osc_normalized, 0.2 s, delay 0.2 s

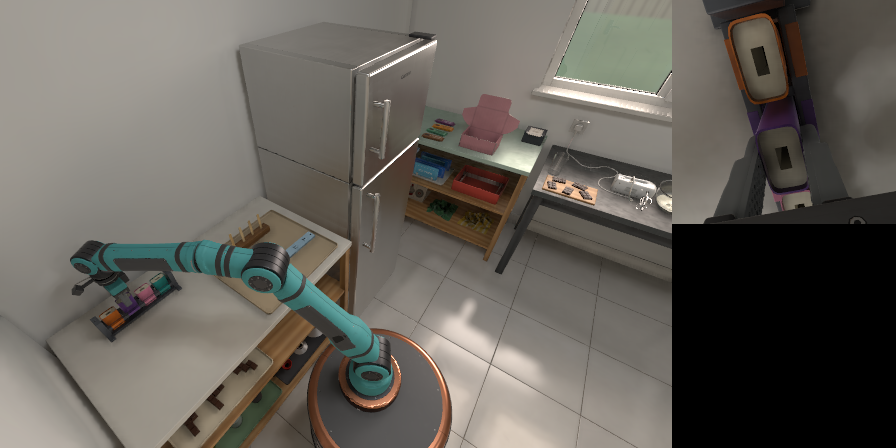R 670 649 885, -1 0 -100, 96 29 -1, 27. Base. Camera -299 444 1835, 59 -45 -67, -60 -80 0

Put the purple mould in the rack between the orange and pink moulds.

[-0.002, 0.004, -0.002, 0.000, 0.000, 0.000, 0.02, 0.000, 0.000, 0.000]
